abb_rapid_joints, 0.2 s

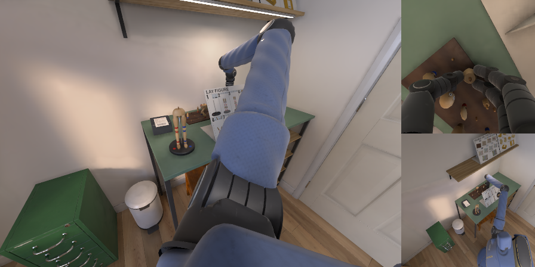R joints 17 122 -60 66 -65 43 -43, 199 -1136 50, 1 0 -100, -14 99 0, 16, tips 0 -19 176, 15 19 178, -15 19 178. Torso joints 521. Base. Head -72 32. Camera 79 -96 459, 26 -80 -54, -95 -31 0
MoveAbsJ [17.2,122.2,-60.1,66.0,-64.8,43.4,-43.3], vmax, fine, tool0;
g_MoveTo 15.6;
Set_thumb [0.0,-19.1,175.9];
Set_index [15.2,19.2,177.9];
Set_middle [-15.2,18.7,177.6];
Set_torso [521.2];
Set_base [0.0,0.0,0.0];
Set_head [-71.8,32.0];

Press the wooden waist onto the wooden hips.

MoveAbsJ [14.6,122.8,-57.5,65.1,-65.9,44.8,-43.4], vmax, fine, tool0;
g_MoveTo 0.6;
Set_thumb [0.0,-3.2,169.1];
Set_index [15.2,6.2,173.5];
Set_middle [-15.2,6.0,172.8];
Set_base [0.0,0.1,0.0];
